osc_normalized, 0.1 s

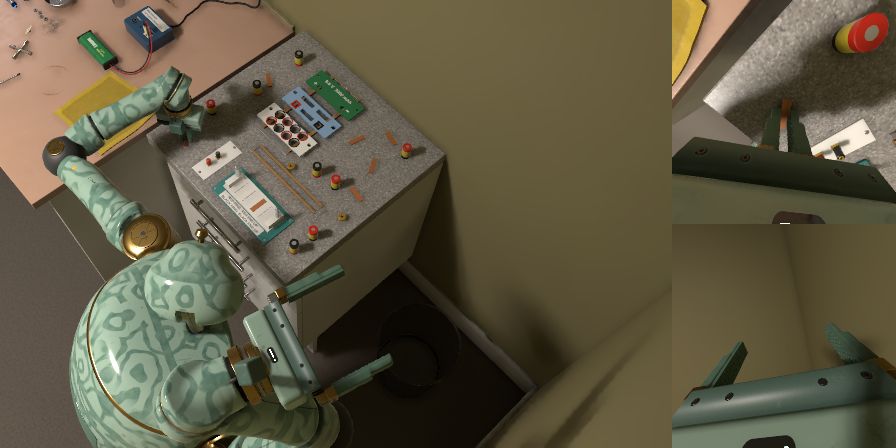R 349 -234 745, 99 3 10, 3 -100 -2, 110. L 317 591 15, 0 1 -100, 81 -58 -1, 11. Base. Camera 187 -447 1508, 22 39 -89, 90 -43 4

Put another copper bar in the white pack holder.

[0.000, 0.000, 0.000, 0.000, 0.000, 0.000, -1.00, 0.013, -0.030, 0.045, -0.001, 0.001, -0.028, 0.85, 0.000, 0.000, 0.000]
